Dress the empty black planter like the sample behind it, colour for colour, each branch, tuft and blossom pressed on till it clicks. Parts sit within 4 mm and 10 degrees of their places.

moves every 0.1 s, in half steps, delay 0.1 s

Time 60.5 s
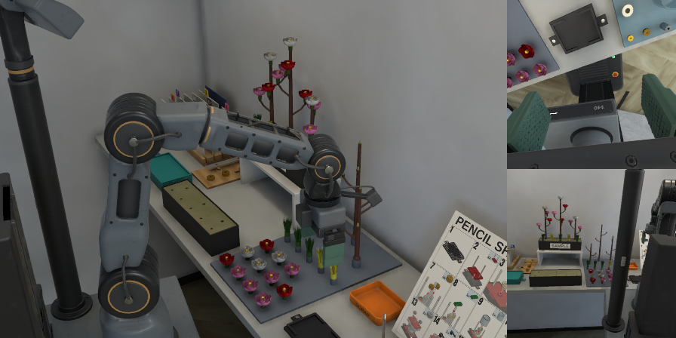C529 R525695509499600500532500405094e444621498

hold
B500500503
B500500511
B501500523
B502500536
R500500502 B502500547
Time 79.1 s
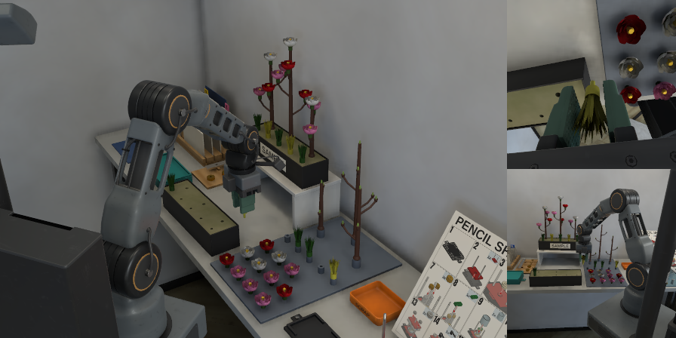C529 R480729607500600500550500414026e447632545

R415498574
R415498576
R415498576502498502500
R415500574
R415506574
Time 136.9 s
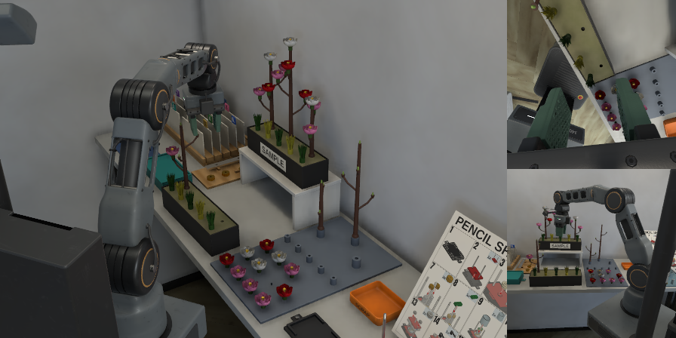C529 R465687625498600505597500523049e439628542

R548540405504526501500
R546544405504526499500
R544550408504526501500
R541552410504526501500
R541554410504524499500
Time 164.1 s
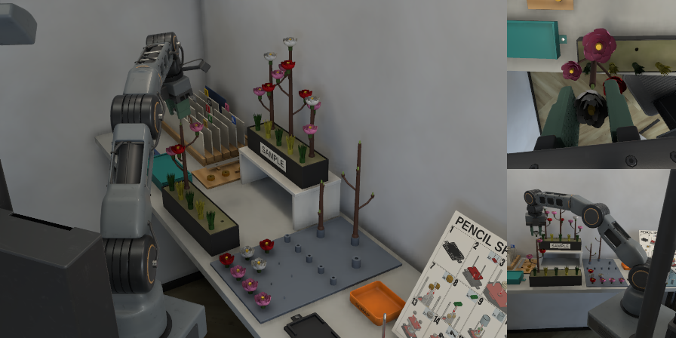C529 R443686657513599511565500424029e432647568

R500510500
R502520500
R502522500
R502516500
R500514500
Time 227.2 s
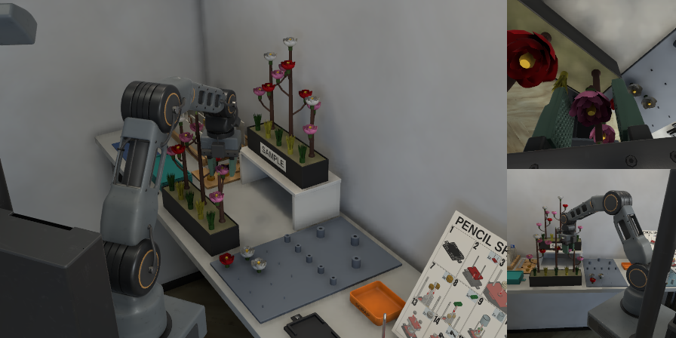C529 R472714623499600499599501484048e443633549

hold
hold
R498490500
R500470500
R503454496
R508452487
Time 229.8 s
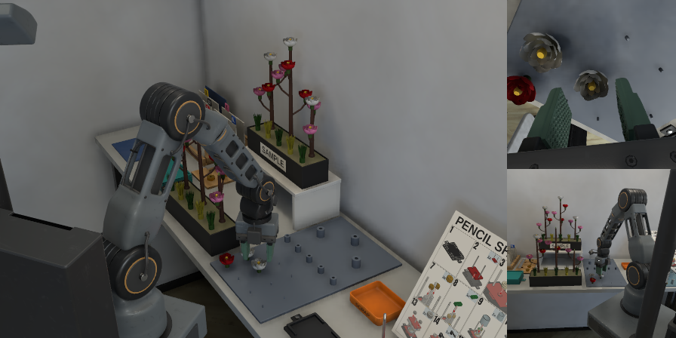C529 R493746575499600500598501480048e455630536

hold
R502512500
R502524500
R500534500
R500534500
R500530500
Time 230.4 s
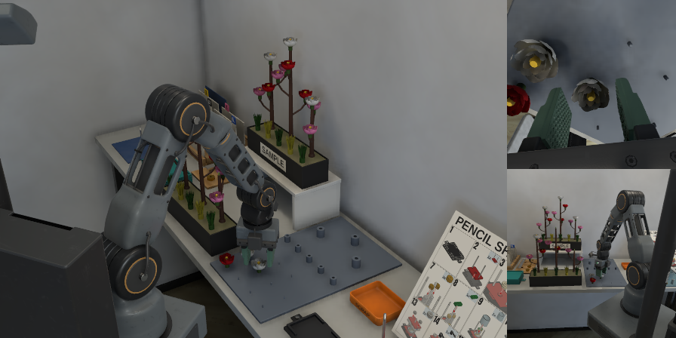C529 R493752575499600500598501480048e458633539

R500520500
R500510500
hold
hold
R500500500
R500500500500500500478
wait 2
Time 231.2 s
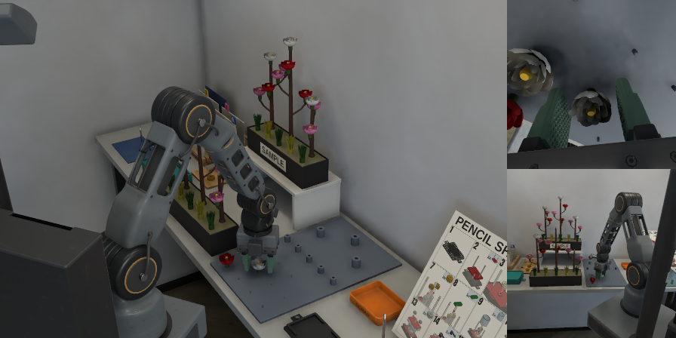C529 R493755575499600500598500480048e460634541

hold
hold
hold
R500498500
R500482500
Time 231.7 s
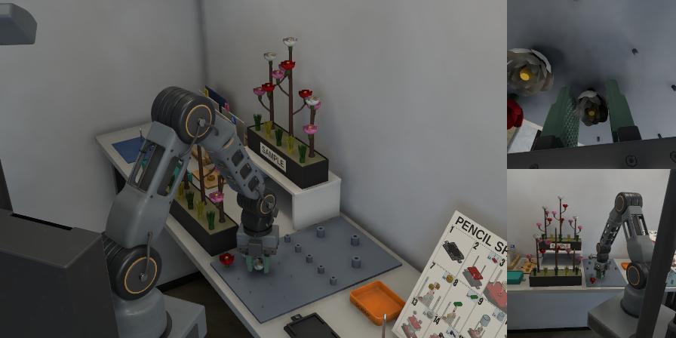C529 R493755575499600500598501480029e460634541

R498462502
R494440509
R490424519
R484414530500498500500
R479408537
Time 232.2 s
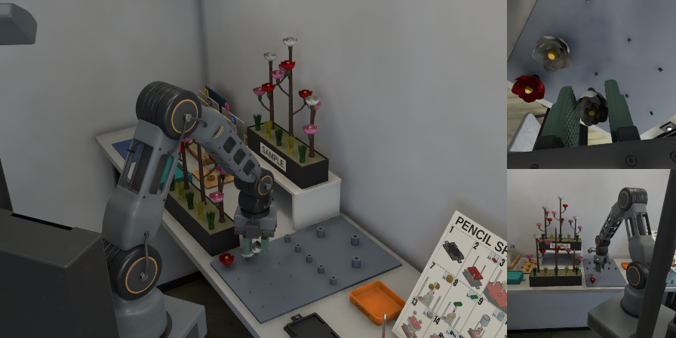C529 R492741577500600500598500480029e454630536

R474408542
R471410545500498500500
R470414549
R468416553500498500500
R463420556
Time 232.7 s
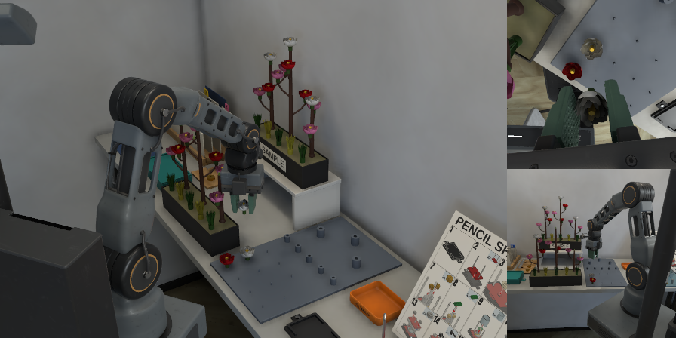C529 R485718589500600500598500482029e443624530

R460424560500498502500
R458434563
R458446563
R460466560500498500500
R468484551
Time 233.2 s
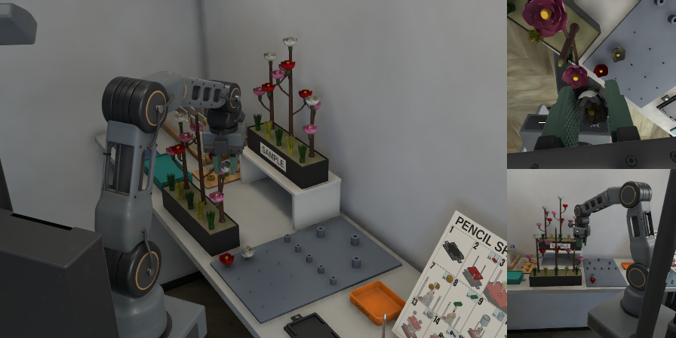C529 R474700605500600499599500483029e439624531

R479500537
R489510524
R496510511
hold
hold
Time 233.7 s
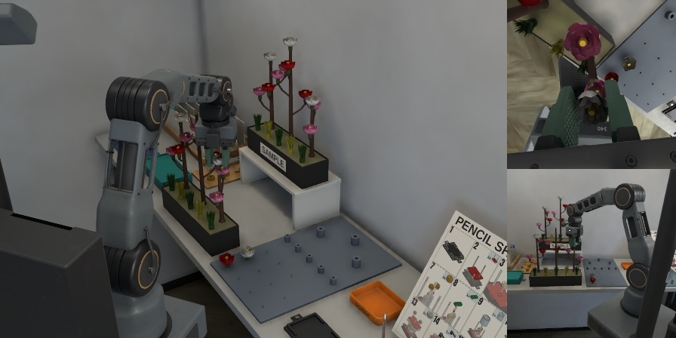C529 R470701612500600499599500484029e439626537

hold
R502510500
R500520500
R500522500
R500516500
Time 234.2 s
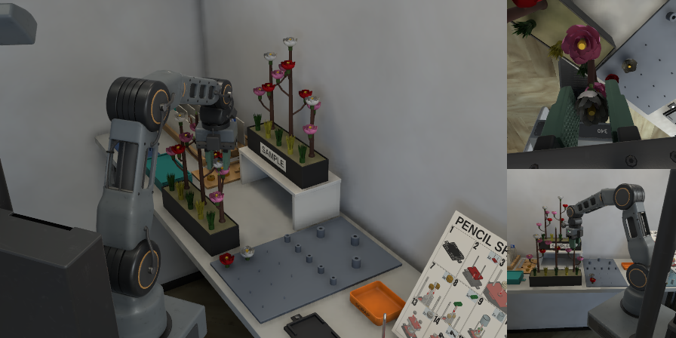C529 R470704612500600499599500484031e440626538

R500516500
R500520500
R500524500
R500528500500500500492
hold
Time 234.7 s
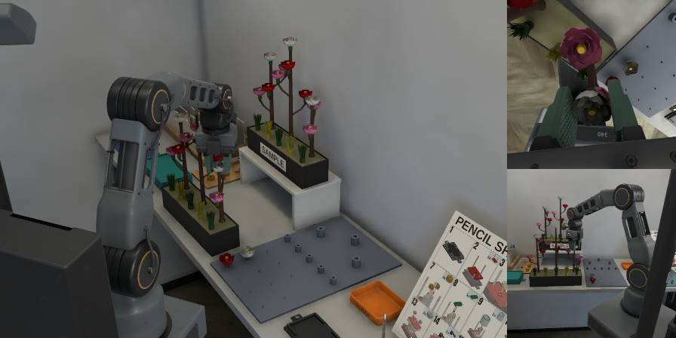C529 R470706612500600500599500484034e440627538

hold
R500510500498500502500
R500500500
R500498500
hold
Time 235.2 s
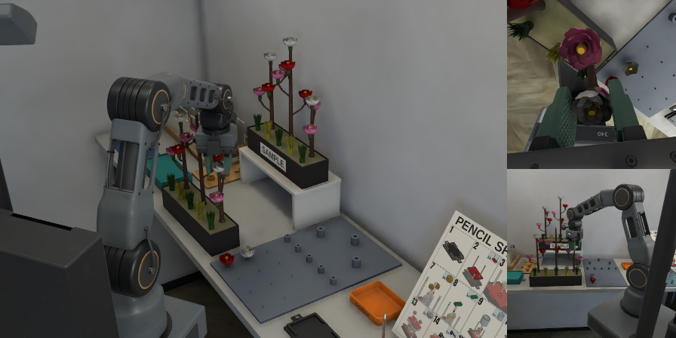C529 R470706612500600500599500484035e440627538

hold
R500498500500500500513
hold
hold
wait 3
R500488500
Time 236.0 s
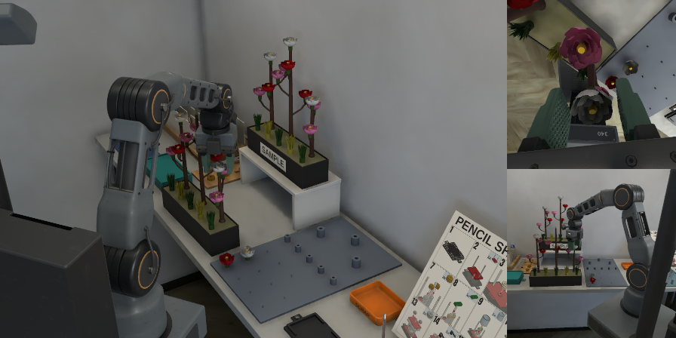C529 R470706612500600500599500484048e440627538

R500466500
R501454496
R503456486500502500500
R502470468500504500500
R502490443500504500500
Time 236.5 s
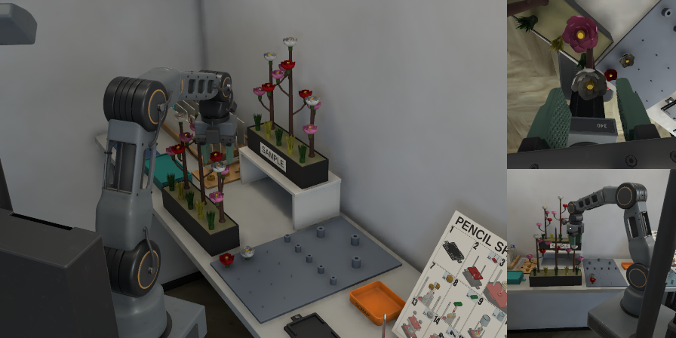C529 R470696609500600500598500483048e438625533

R504516423500506500500
R506540412500510500500
R508562412500512500500
R509578420500512500500
R510590435498512500500
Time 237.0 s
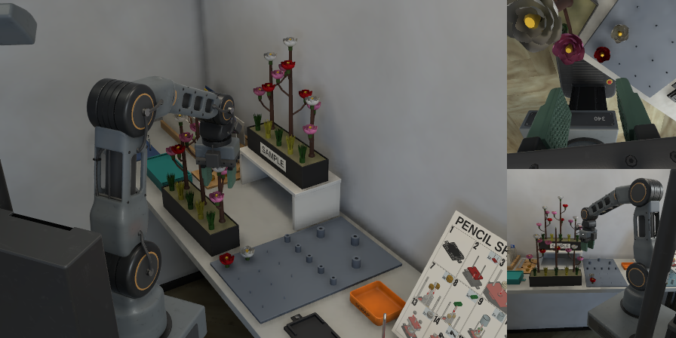C529 R472706590500600500597500475048e435621522

R510600449498512500500
R507606465500512500500
R504608478500510500500
R501600492500508500500
R500588500500506500500
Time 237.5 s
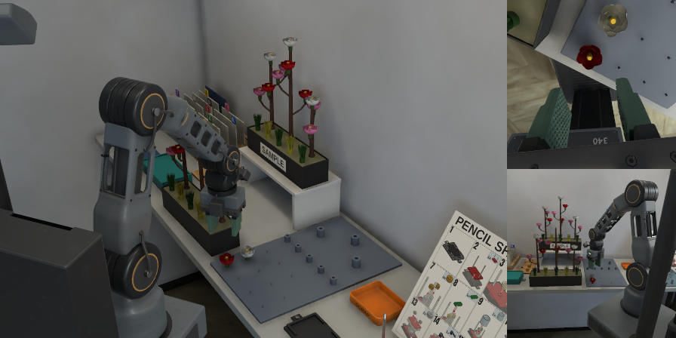C529 R473735579500600500594500465048e441624529

R499568506500504500500
R499548508
R500528508
hold
hold
